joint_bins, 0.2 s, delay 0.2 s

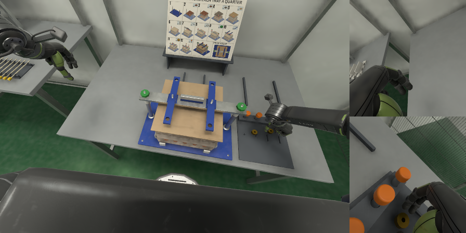R joints 76 53 -124 82 -129 68 -43, 445 -472 753, -1 0 -100, 11 -99 0, 38, tips 15 20 124, 24 73 125, 6 73 125, -10 40 66, -21 39 60. L joints 112 85 -107 114 -115 70 -128, 456 436 1055, 0 0 -100, -94 -34 0, 51, tips 15 -14 124, 24 -80 125, 6 -80 125, -10 -40 66, -21 -39 60. Torso joints 459. Base. Camera 89 7 1412, 50 5 -86, 10 -99 0

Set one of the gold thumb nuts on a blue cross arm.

128 128 128 127 129 128 128 101 128 128 128 128 128 128 128 128 128 128 128 128 128 128 128 128 128 128 128 128 128 128 135 128 128 128 128 128 128 128 128 128 128 128 128 128 128 128 128 128 128 128
